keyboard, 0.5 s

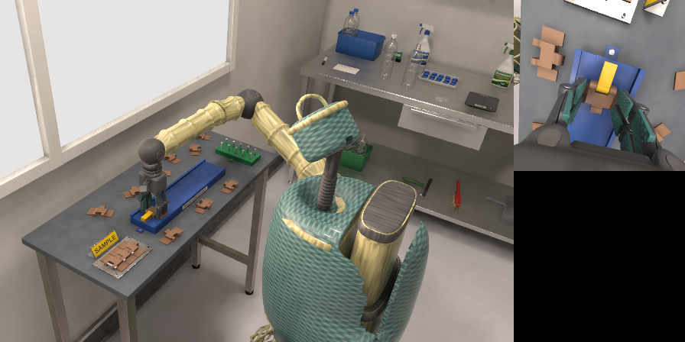R -268 1048 1311, 0 100 0, -87 1 48, 54. Base. Camera 1100, 5 55 83, 100 -9 0

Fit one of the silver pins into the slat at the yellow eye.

> d2 r24 w5 i1
